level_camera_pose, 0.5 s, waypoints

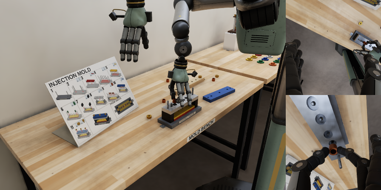R 135 533 1025, -14 98 -12, 45 -5 -89, 14, tips 0 -17 145, 23 81 144, 0 14 146, -23 87 141. L -26 243 837, 0 100 0, 38 0 92, 126, tips 0 76 145, 23 -74 147, 0 -74 147, -23 -74 147. Base. Camera 655, -2 45 89, 100 4 0
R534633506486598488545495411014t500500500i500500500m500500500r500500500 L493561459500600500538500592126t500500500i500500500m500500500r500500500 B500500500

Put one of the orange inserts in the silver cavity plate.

R534636506485598487545495411000t500508497m500489496r500502499
